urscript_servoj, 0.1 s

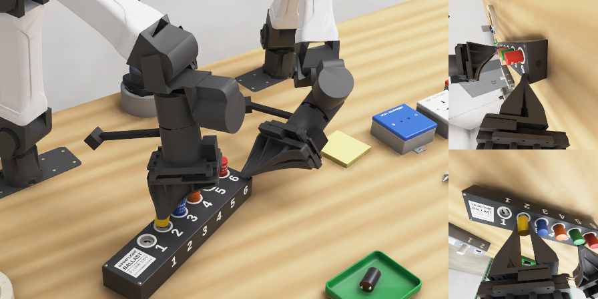R joints 23 6 109 55 93 -23, 346 -208 71, 18 2 -98, -70 70 -11, 20. L joints 32 18 132 -23 48 49, 331 -31 48, 16 -89 -44, 18 46 -87, 0. Camera 1039 -687 793, -61 53 -59, 63 77 3
servoj([0.3958, 0.1107, 1.8979, 0.9566, 1.6214, -0.4021]) # right
rq_move(188) # right
servoj([0.5543, 0.3095, 2.2954, -0.4059, 0.8385, 0.8522]) # left
rq_move(255) # left

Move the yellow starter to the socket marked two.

servoj([0.3958, 0.1155, 1.9020, 0.9525, 1.6213, -0.4037]) # right
rq_move(222) # right
